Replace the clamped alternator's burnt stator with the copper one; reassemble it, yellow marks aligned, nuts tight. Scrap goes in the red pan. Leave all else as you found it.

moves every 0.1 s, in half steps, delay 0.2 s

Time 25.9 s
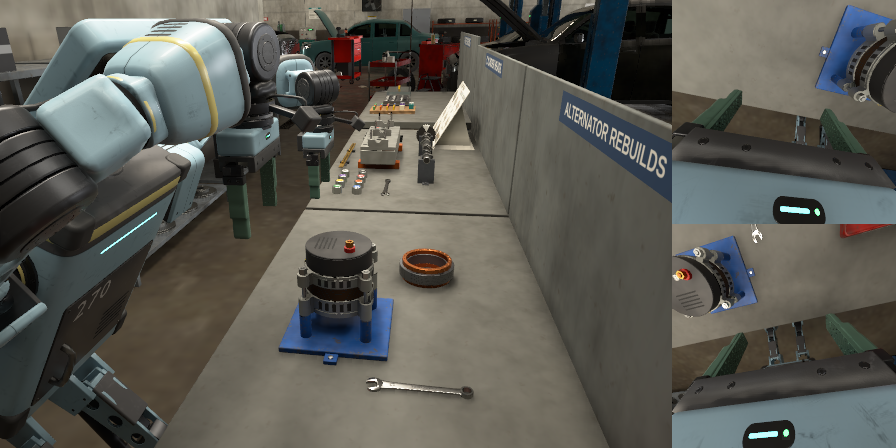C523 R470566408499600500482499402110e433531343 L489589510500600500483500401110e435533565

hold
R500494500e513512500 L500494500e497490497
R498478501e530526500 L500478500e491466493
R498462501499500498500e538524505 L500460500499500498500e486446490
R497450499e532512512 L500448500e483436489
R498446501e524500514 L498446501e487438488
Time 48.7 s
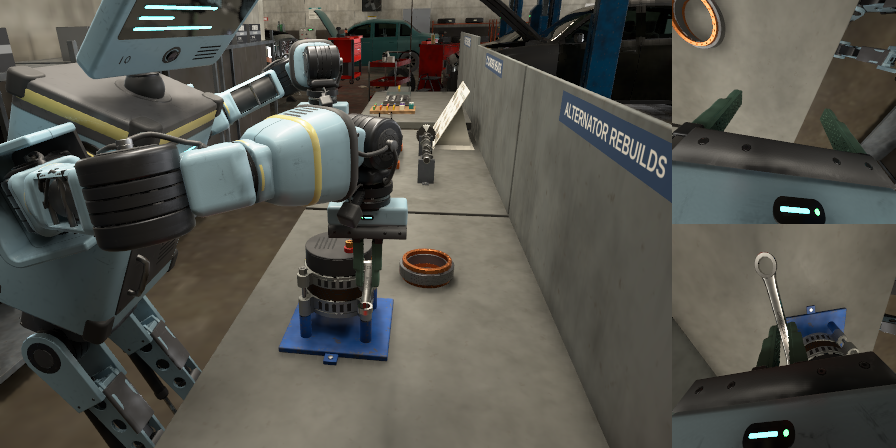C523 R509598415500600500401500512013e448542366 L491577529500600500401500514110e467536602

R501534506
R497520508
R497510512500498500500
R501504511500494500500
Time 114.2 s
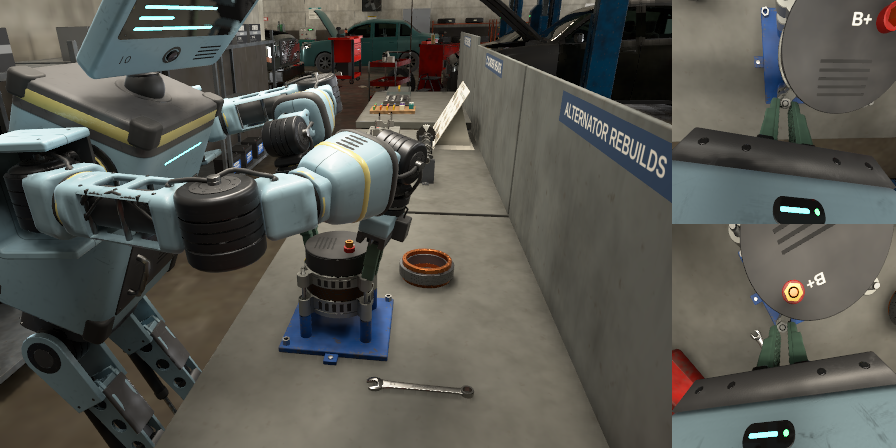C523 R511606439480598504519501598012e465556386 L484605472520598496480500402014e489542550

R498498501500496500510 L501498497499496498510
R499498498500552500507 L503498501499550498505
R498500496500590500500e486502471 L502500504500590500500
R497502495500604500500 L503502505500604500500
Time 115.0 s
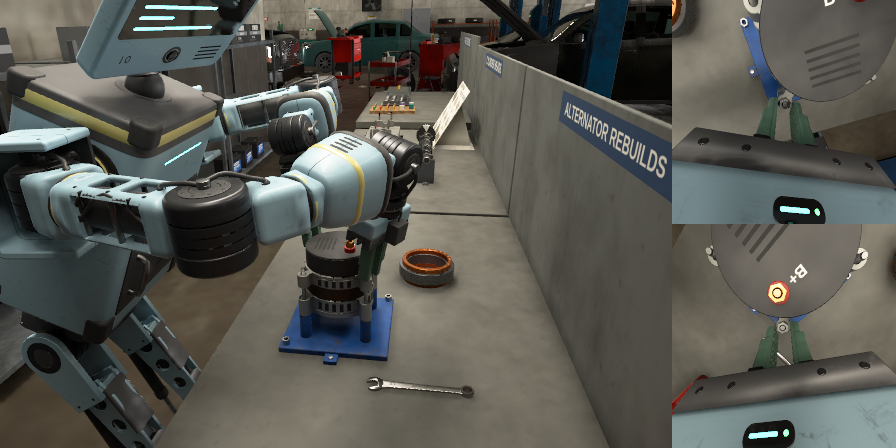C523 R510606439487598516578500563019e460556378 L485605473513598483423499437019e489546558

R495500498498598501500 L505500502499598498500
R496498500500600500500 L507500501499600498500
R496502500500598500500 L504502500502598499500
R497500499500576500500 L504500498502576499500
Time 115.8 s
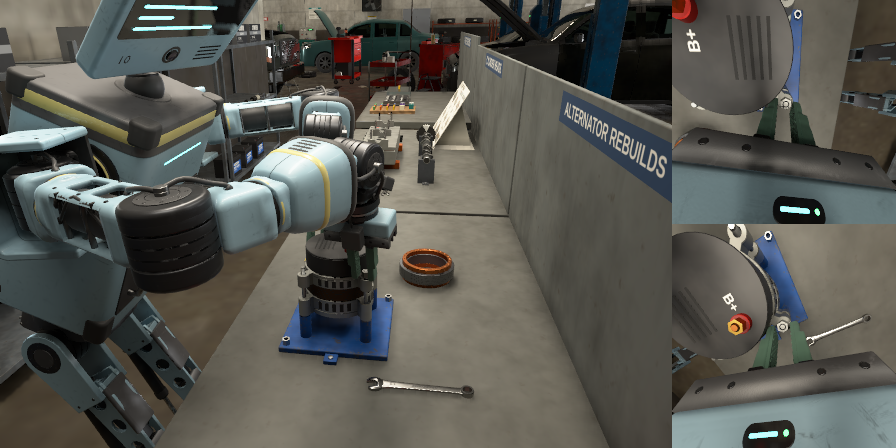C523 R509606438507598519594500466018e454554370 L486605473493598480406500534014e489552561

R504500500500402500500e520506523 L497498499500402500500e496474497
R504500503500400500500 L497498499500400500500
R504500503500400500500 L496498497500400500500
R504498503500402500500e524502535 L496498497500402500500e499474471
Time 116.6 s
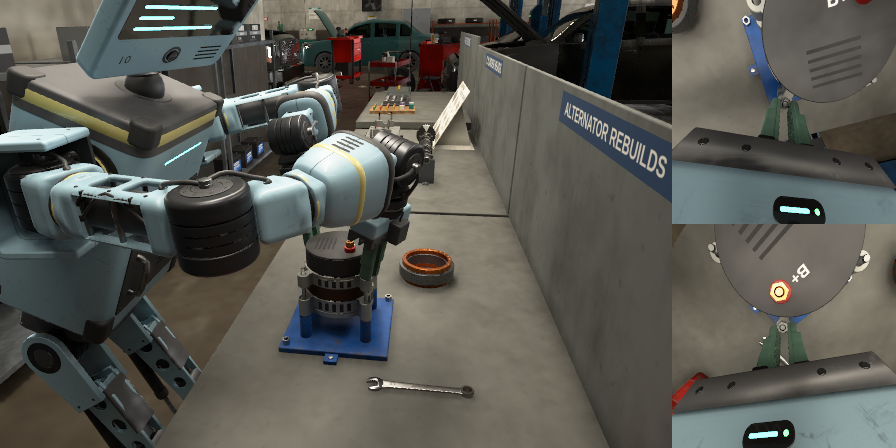C523 R511606439481598509545501589012e463556383 L485605472518598491455500411012e489543553

R500498504500428500500 L499498494500430500500
R499498503500470500510 L500498496498472501510
R498498501500494500507 L499498498497494499507
hold
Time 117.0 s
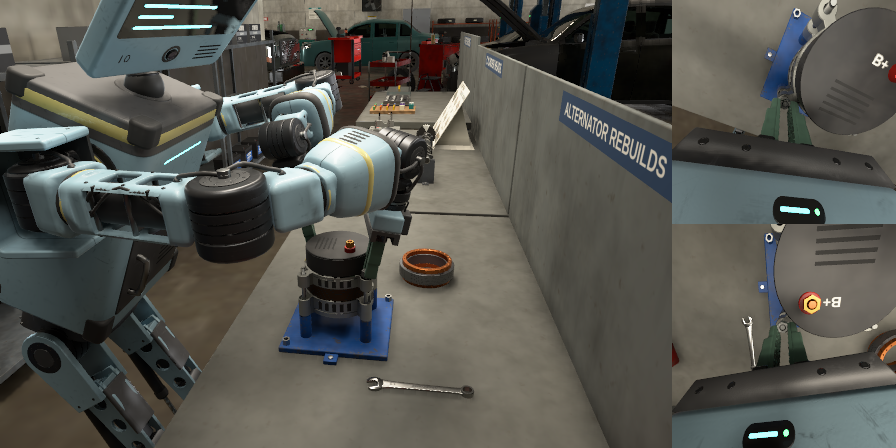C523 R511606440479598498495500600021e466555388 L484605472521598501506500400018e488541546

hold
hold
L500500500
hold
hold
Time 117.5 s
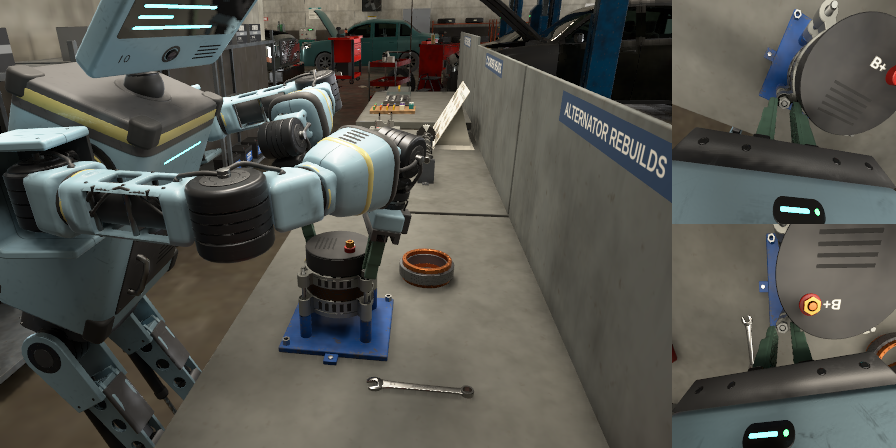C523 R511606440479598498495501600019e466555388 L484605471521598500505499400019e488541547

R501502497502546499500 L499500503503546501500
R502502495502590499500e485502469 L500500504503590501500e500506538
R499502494503606501500 L501500506500606500500
R498498496500604500500 L503500505500604500500
R496500497501602502500e477498462 L504502505500602500500e501518539
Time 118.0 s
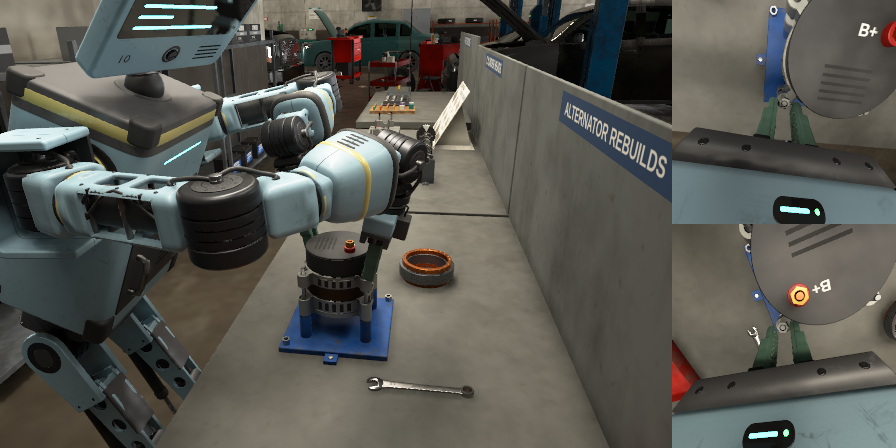C523 R511606439483598512554500584019e463556382 L484605472517598489446500416019e489543553

R496500497501598502500 L504500503500600500500
R496500495500598500500 L504498503502598499500
R495498498500600500500e475492468 L505500502502598499500
R496500500500598500500 L504502500500598500500
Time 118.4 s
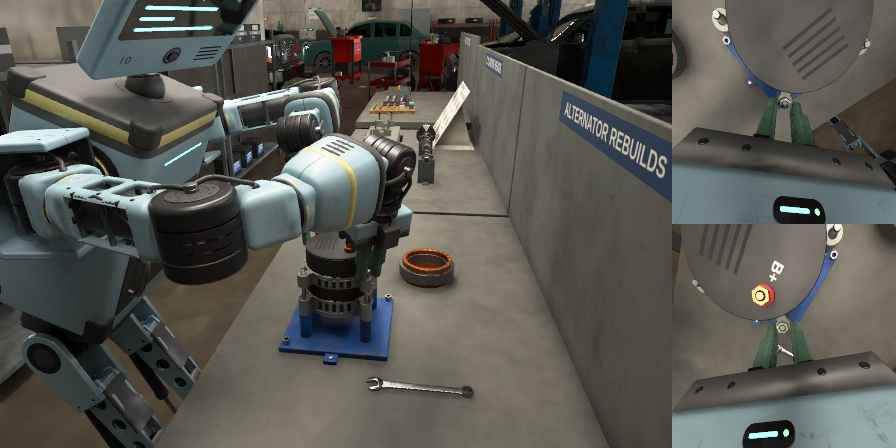C523 R510606438493598520594500534019e458556374 L485605473507598481406500466019e489547561

R496500500500598500500 L506500499500600500500e502518499
R496500500501582502500 L504500500500584500500
R498500501503546501500 L502500499500546500500
R500502500500500500481 L500502500500498500481
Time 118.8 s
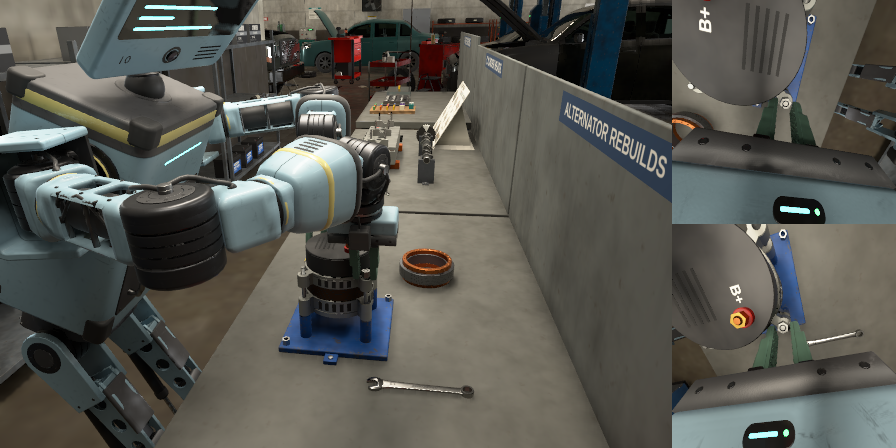C523 R509606438507598520594500466019e454553370 L486605473493598480406500534019e489551561

R503500501500448500500 L497500499500448500500
R504500500500414500500e515506517 L496500502500414500500e496476506
R505500502500404500500 L496500500500404500500
R505500502500402500500 L496500500500402500500
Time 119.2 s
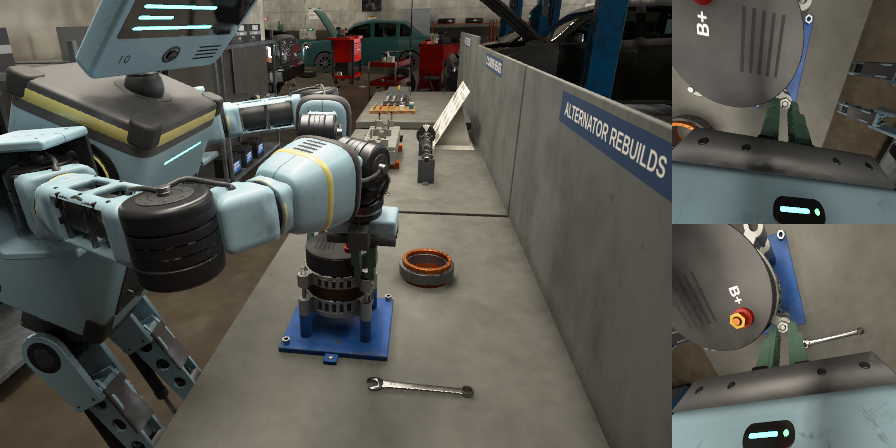C523 R509606438499598521600500504012e455554371 L486605473500598479400500496012e489550562

R505500502500402500500e525502532 L496500497500402500500
R504500503499400498500 L496500497500400500500
R504500505499400498500 L496498497500400500500e499476461
R503500505500398500500 L496498495500398500500
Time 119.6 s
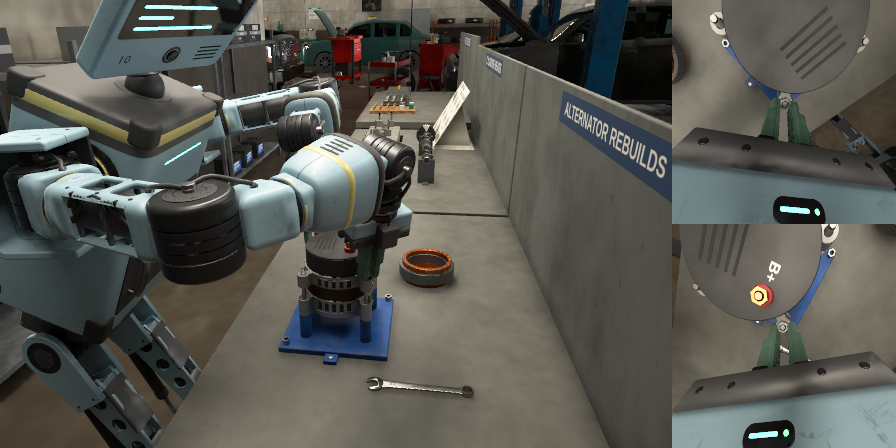C523 R510606439485598515571500570012e460555378 L485605473514598485429500430012e489545558

R503500505500396500500 L497498495500396500500e497476453
R501500506499394498500 L497498495500394500500
R500500504500422500500 L497498495499420498500
R501500502500464500510e505494511 L498498496499464498510
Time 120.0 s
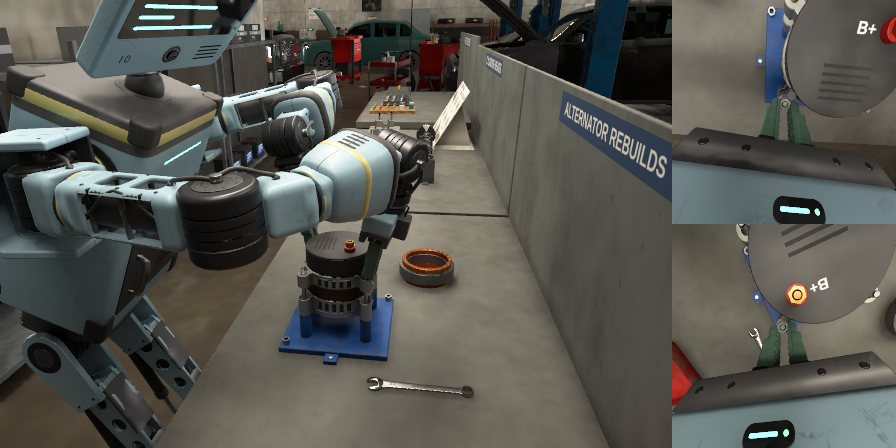C523 R511606440479598502511500599012e465556386 L485605472520598498489500401012e488541548

R500500500502520499507 L499498498500520500507
R499500498502570499500 L499498503500572500500e501506530
R499500494500598500500 L503500505498598501500
R497500495500604500500e479498461 L503500505499604503500e500516551
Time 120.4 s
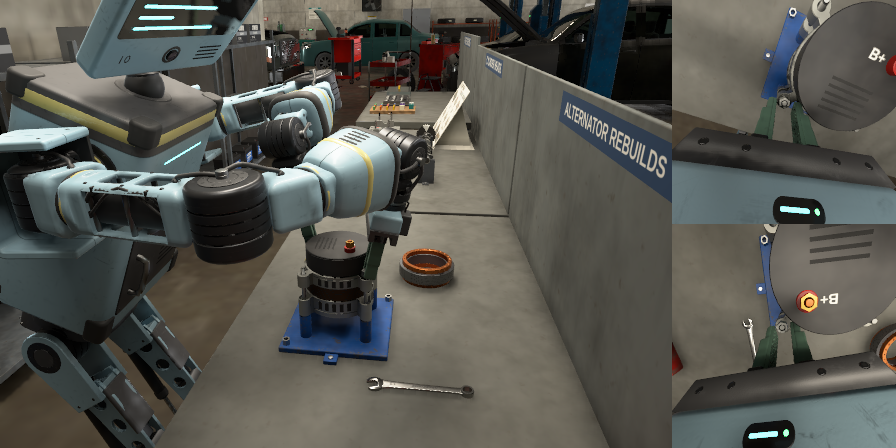C523 R511606440480598505520500598019e465555385 L484605472521598497480501402019e488541549

R498500496500604500500 L503502505500604500500
R496500497500600500500 L504500503500600500500
R496502495501600502500e475498463 L504502503500600500500
R496500497501598502500 L505500502500598500500e500518518
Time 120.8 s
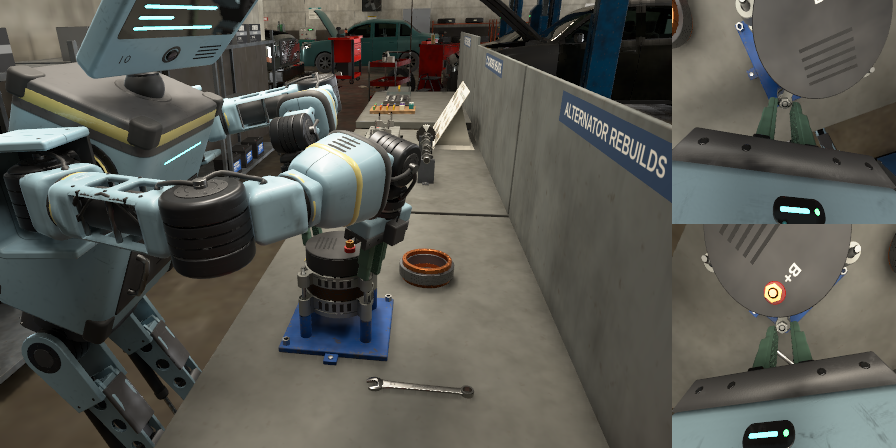C523 R510606439488598517582500557019e460556377 L485605473511598483418500443019e489545559

R495500498500598500500 L505500502502598499500
R496498500500598500500 L504498500500600500500
R496502500501594502500 L504502498500596500500
R498500501501562502500e490490489 L504502498500562500500
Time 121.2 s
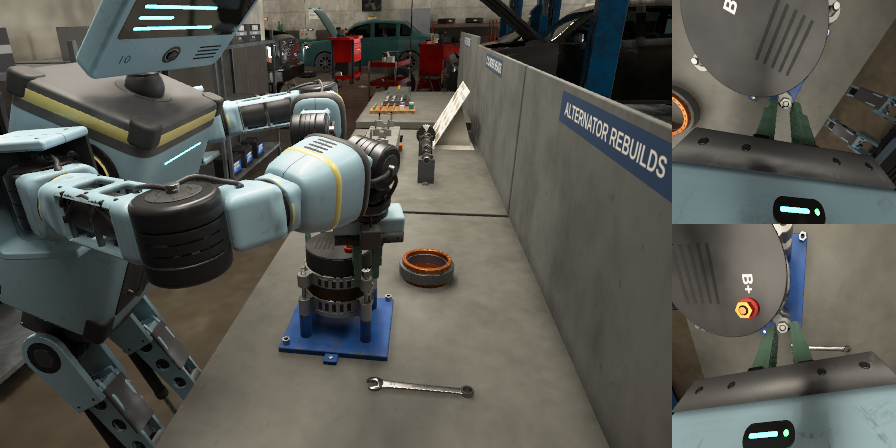C523 R509606438504598520598500479019e455554371 L486605473495598480402499522019e489550562

R498500501500520500481 L500500500500518500481
R501498502500468500500 L498500501499468498500
R504498500500424500500 L498500501501424497500
R504498500500404500500 L496500500500404500500
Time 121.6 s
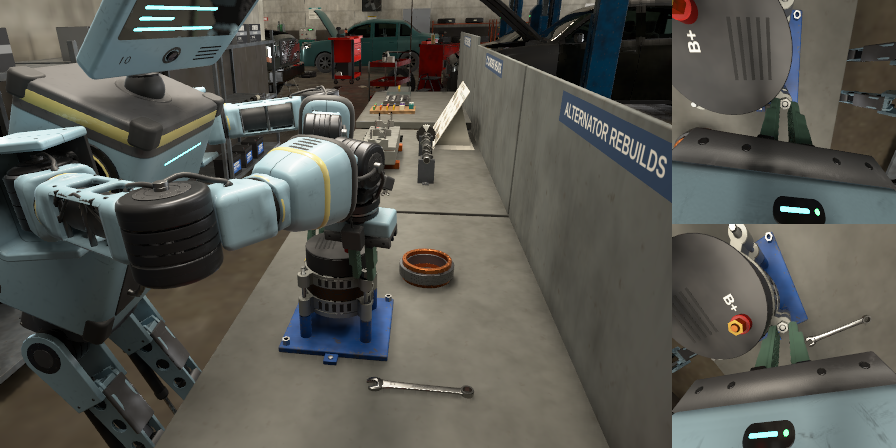C523 R509606438506598520596500470013e454553370 L486605473494598480404500529012e489552561

R505498502500402500500e519504524 L496500500500402500500
R505498502500402500500 L496500500500402500500
R504498503500402500500 L496500497500402500500
R504498505500402500500e521500534 L496500497500402500500
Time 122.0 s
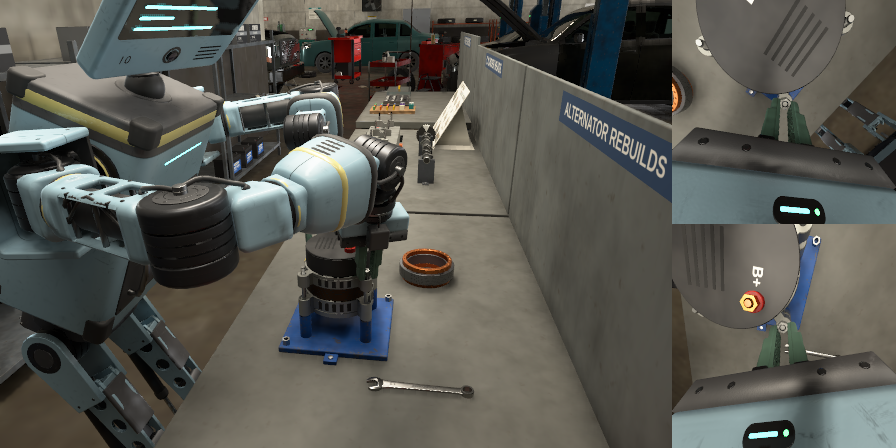C523 R510606438491598519591500541012e459555375 L485605473509598481409500459012e489548560

R503498505502400499500 L496500495498400501500
R503498505502396499500 L497500495498396501500e499480456
R501498506500394500500 L497500495500394500500
R501498506500406500500e516492532 L497500495499406498500
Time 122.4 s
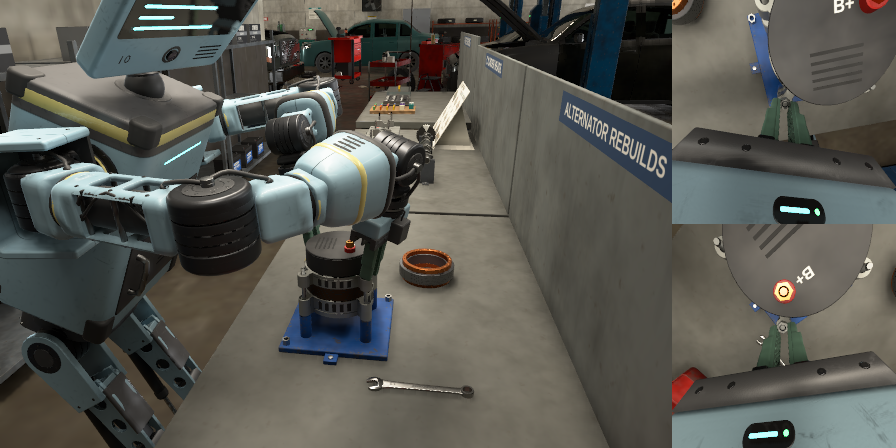C523 R511606439480598508538500592012e464556384 L485605472519598493462500408012e489544552

R500498504502446499500 L498500496497446499500
R501498502502496499510 L499500498498496501510
R499498498500552500507 L500500500498552501507
R498498496500590500500 L499500503498590501500e501510539
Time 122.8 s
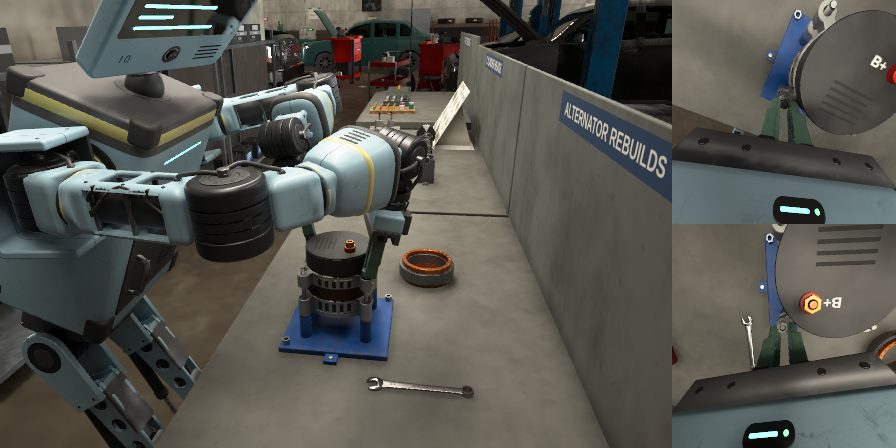C523 R511606440479598500499500600012e466555387 L485605472521598501501501400012e489543547

R497502495500604500500e478500460 L501500506500604500500
R498500496502604499500 L503498505500604500500
R497498495500602500500 L504498503501602502500
R496502495501600502500e475498463 L504502503501600502500e500518531
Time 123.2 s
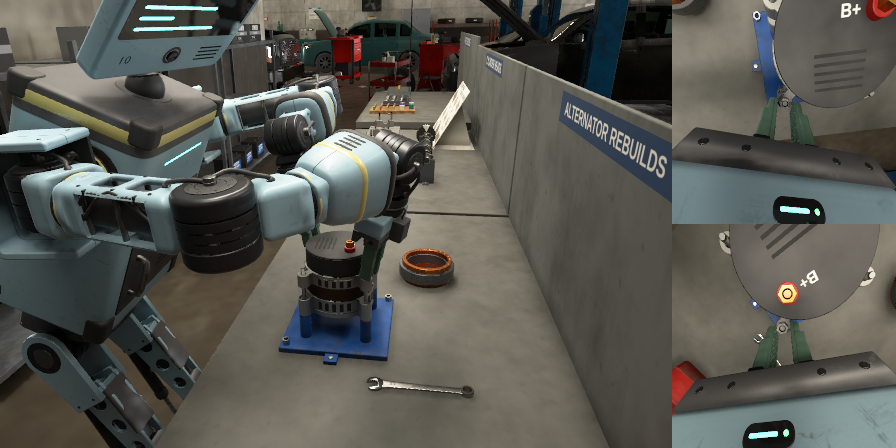C523 R511605439485598514565500576019e462555380 L485604473516598486435500424019e489545556

R496500497500598500500 L505502502500598500500
R495500498500598500500 L505500502500598500500
R496500500501598502500e479490475 L504500500500598500500
R496500500501598502500 L506500499500598500500
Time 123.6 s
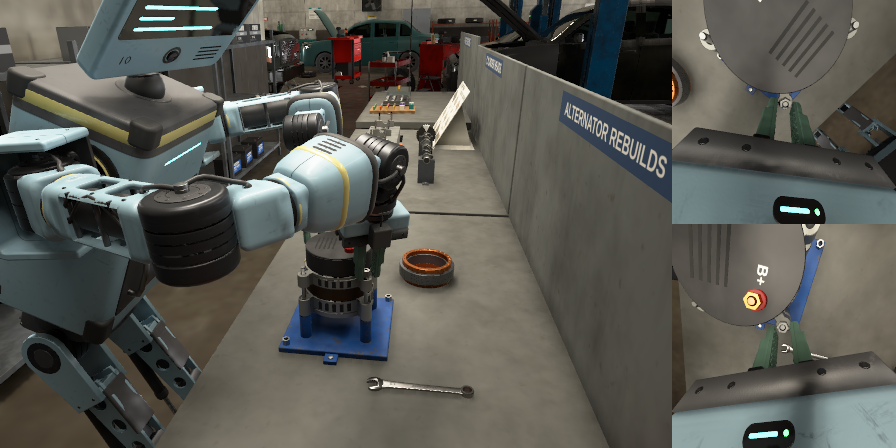C523 R509605438498598520599500513019e456555372 L486605473502598480401499487019e489550562

R496500502500576500500 L504500500500578500500
R498502501500538500500 L502500499500538500500
R502500499500488500481 L500500500499488498481e499490503
R504500498500440500500 L496500500499440498500
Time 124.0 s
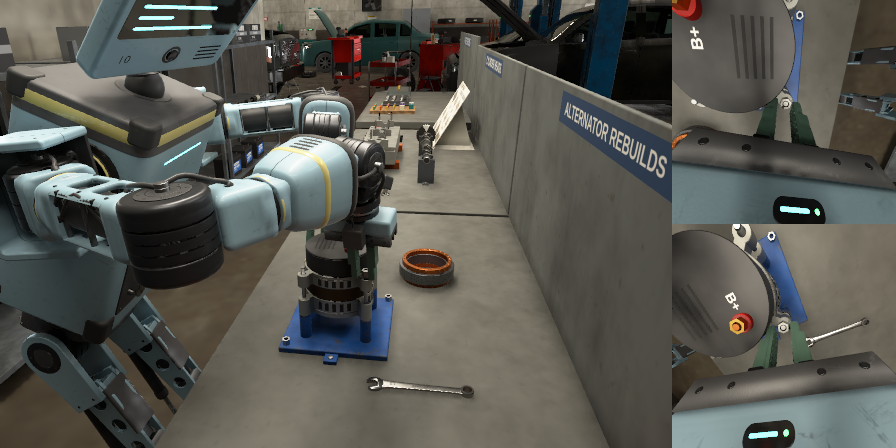C523 R509606439508598519592500461019e454553370 L487605473491598481408499539019e489554561

R504500500500412500500 L496500502502412499500
R505500502500404500500 L497500499500404500500
R505500502500402500500 L497500499500402500500e498474492
R504500503500402500500 L496500497500402500500
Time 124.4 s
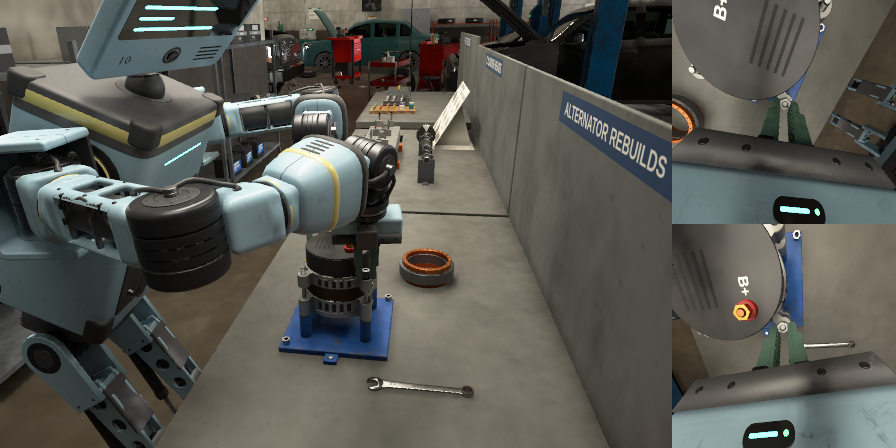C523 R510606438497598521599500516012e457556373 L486605473503598480401500484012e489550561

R504498503500402500500 L496500497500402500500
R503498505500402500500e522498536 L496500497500400500500
R503498505502398499500 L497500495500398500500
R503496505502396499500 L497496495500396500500e498478454
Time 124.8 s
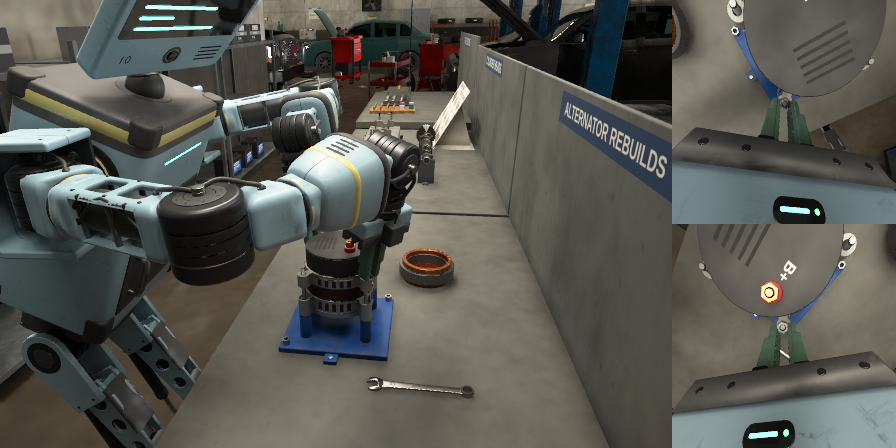C523 R511606439483598513563500578012e462557380 L485605472516598487437500422012e489545556

R501492506500398500500 L497492495499398498500
R500490504500422500500 L497490495499422498500
R499492503502460499500 L498488496499460498500
hold
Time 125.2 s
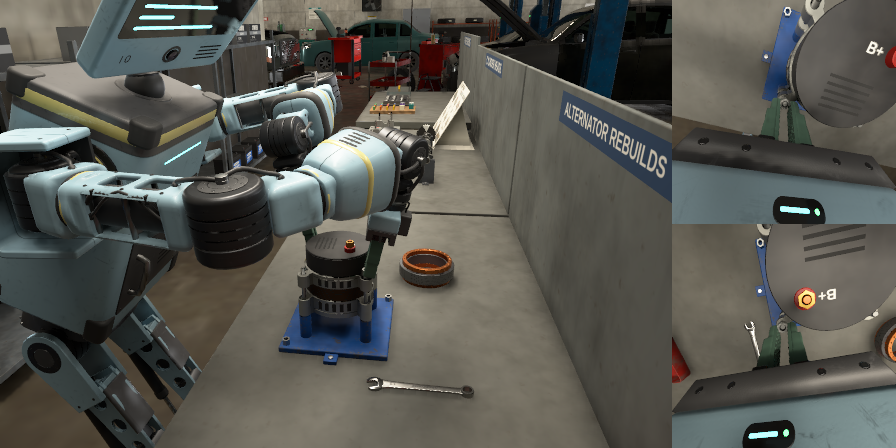C523 R511604440478598499498500600012e466556388 L485605472520598501502501400012e489542547

hold
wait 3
R497500499
hold
hold
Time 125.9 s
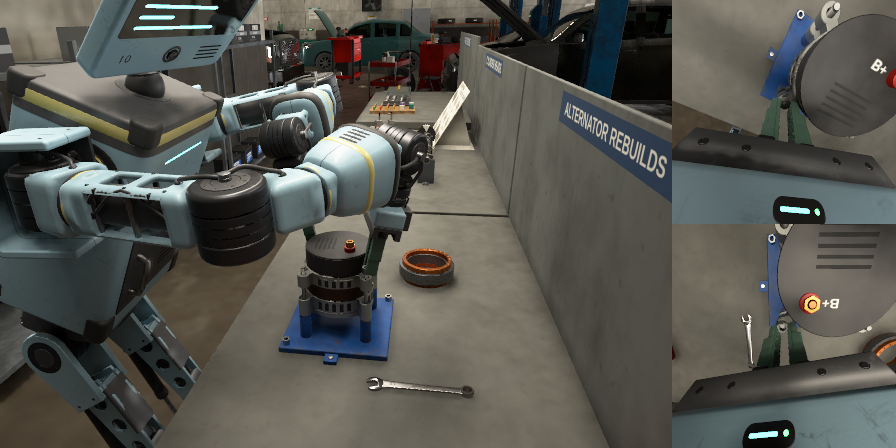C523 R511604440479598499493499600012e466556388 L485605472520598502507501400012e489542546

hold
R499480498500502500500e500482500 L499494498499504498500
R503464492500510500500 L499498498499512498510
R515472475500536500500 L500500500500548500507e501502520
R527496456500562500500 L499500503500586500500
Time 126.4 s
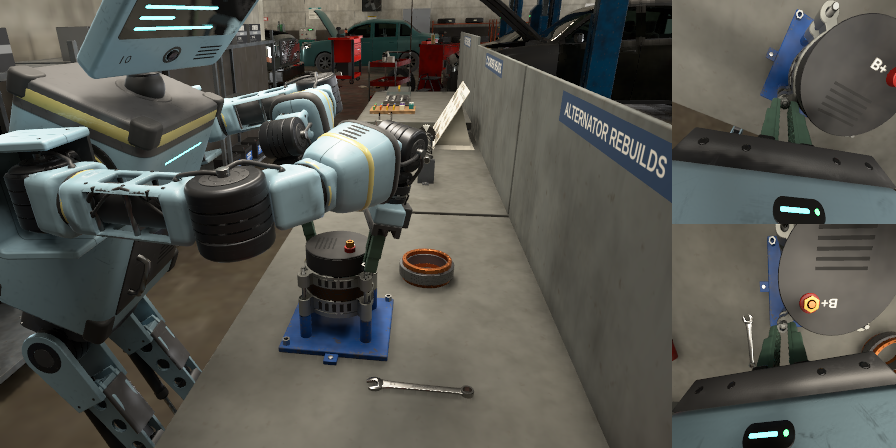C523 R511600439479598500496499600012e466553387 L485605472521598501504500400013e489542546

R529524450500576500500 L501504506500604500500
R525546459500578500500 L503504505500604500500e500514547
R515572475500570500500 L503502505501600502500
R505596491500560500500e486544476 L503500505501600502500
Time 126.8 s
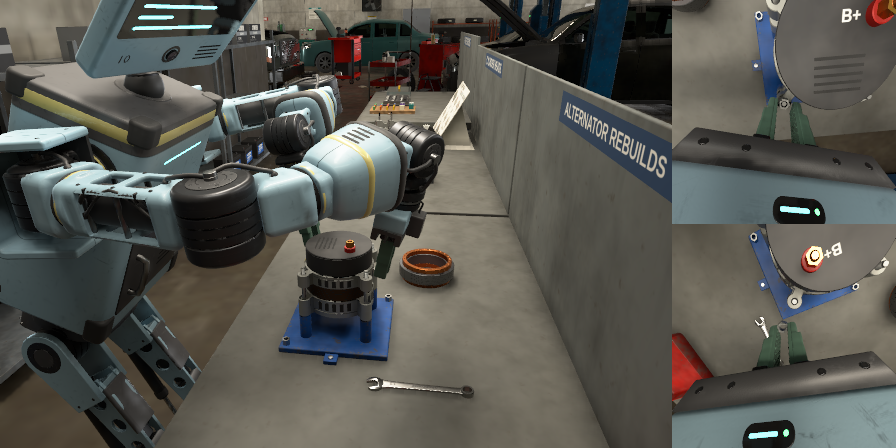C523 R517606429482598511552500585012e463556382 L485605472515598486431500427019e489545556

R498606501500550500500e487546482 L504500503500598500500
R498602501500546500500e489546486 L505500502500598500500
R498590501500534500500e492542493 L504500500500600500500
R498574501500516500500 L504502500500600500500
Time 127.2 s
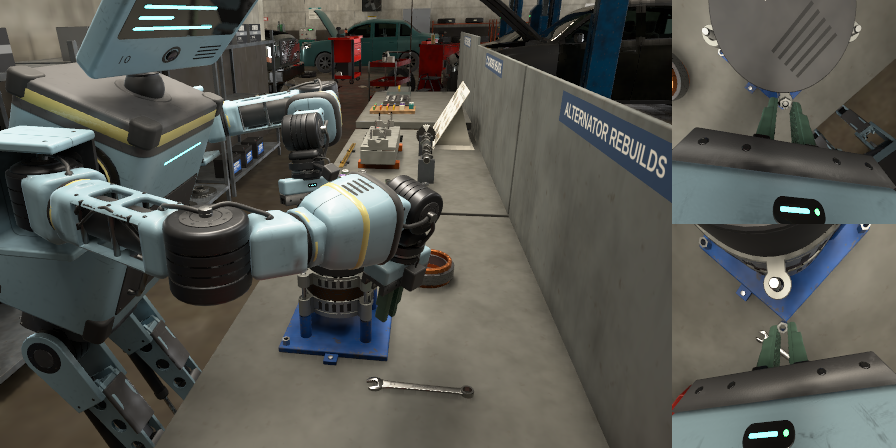C523 R517629429487598517580500560012e460566378 L486605473501598479400499492019e489549562

R499554503 L505498497499584498500
R499538503 L502502499500546500500
R500522500 L500500500500500500481
L496500502502450499500e497480504
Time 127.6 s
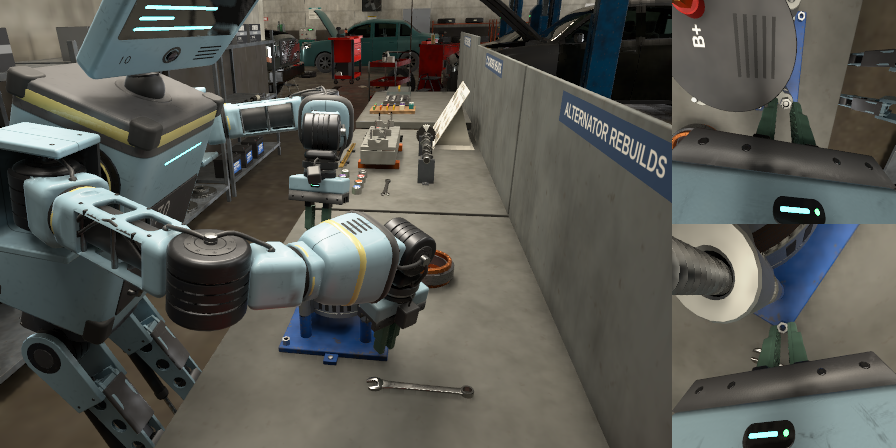C523 R516639430488598517582500557012e459572378 L487605473491598481408499539019e489553561

L498500501501416497500
L498500501499402498500
L497500499500402500500
L497498499500402500500
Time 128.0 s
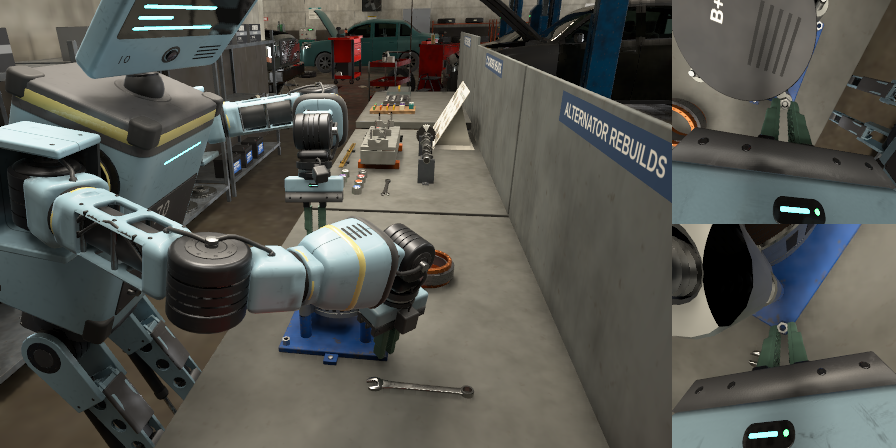C523 R516639429488598517582500557012e459573378 L486605473503598479401500488012e489549562

L496498497500402500500e499472476
L496500497500402500500
L497500495500398500500
L497498495500396500500
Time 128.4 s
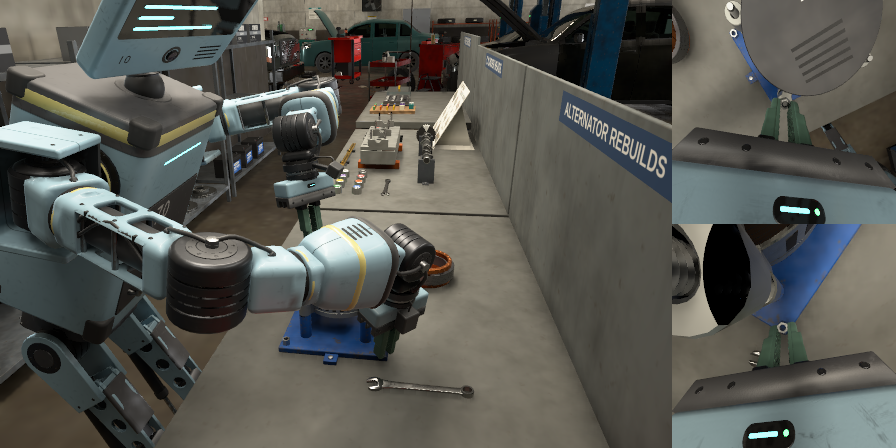C523 R516639429488598517582500557012e459573378 L485605472517598488442500419012e489544556

L497492495500398500500e497478457
L498490496500414500500e496480464
L499494498499452498500e497486479
L499500498
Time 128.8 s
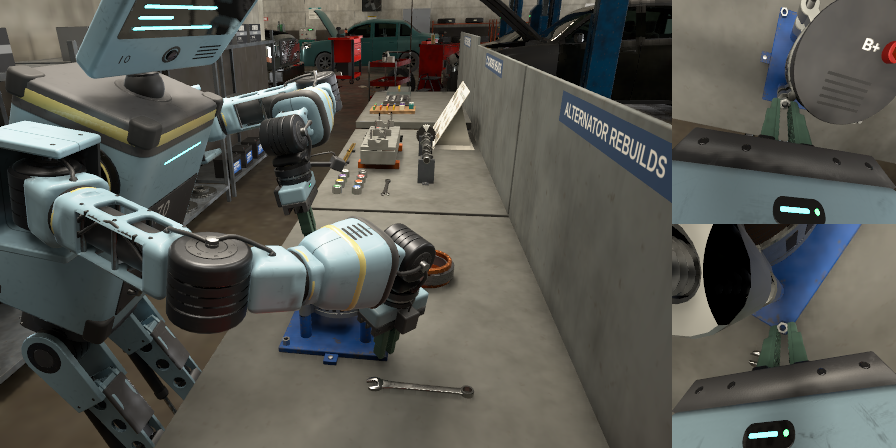C523 R516639429488598517582500557012e459572378 L484603472521598501501501400012e488541547

hold
hold
L498480501499504503500
L495464507499510503500
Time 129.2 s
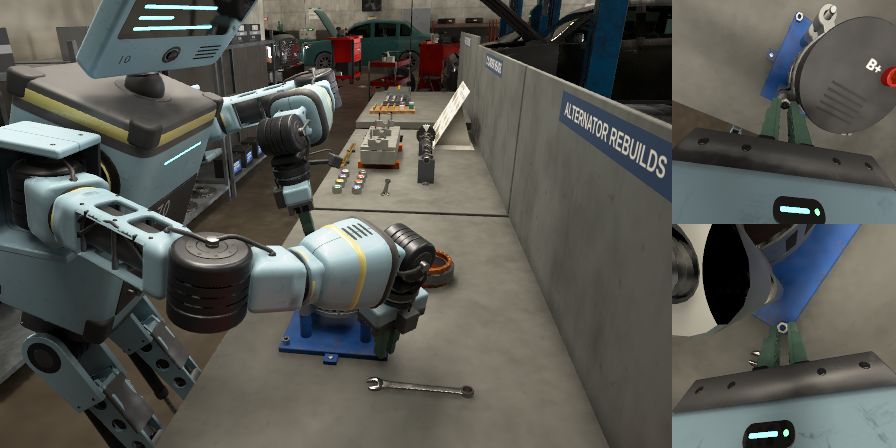C523 R516639429488598517582500557012e459573378 L484603472521598502507500400012e488540546

L484472526500534500500
L473494544500562500500
L473524549500578500500
L476550543500580500500e500538564
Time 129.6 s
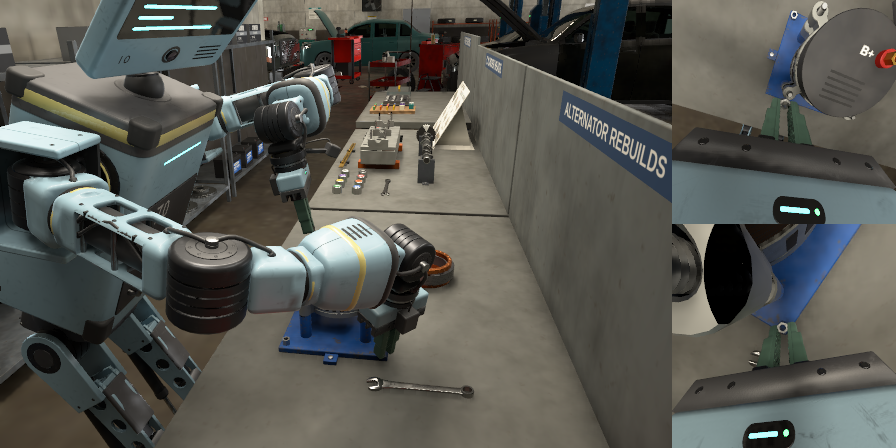C523 R516639429488598517582500557012e459573378 L480599478520598494474500403012e488539554

L487584524503572501500e504552545
L499608507503564501500e506568522
L504616500500556500500e504572513
L504610500500546500500e503564510
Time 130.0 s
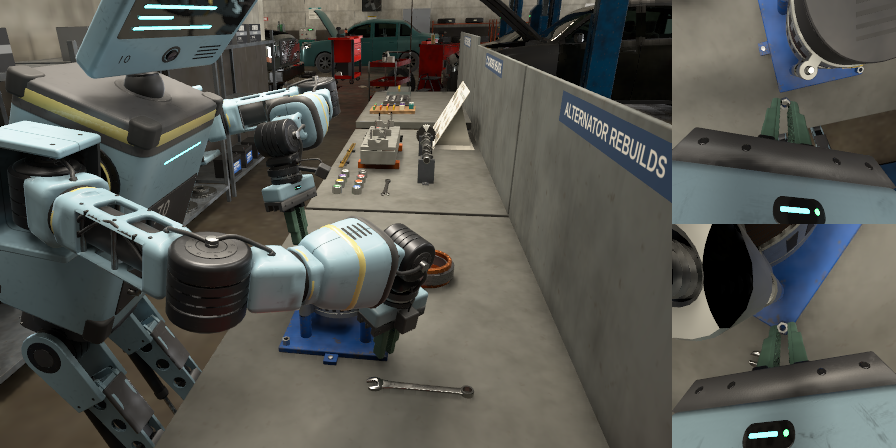C523 R516639430488598517582500557012e459573378 L478615482515598487433500426012e489550564

L504590498500528500500e502554504
L503570496e501542493
L502546499
L502528499
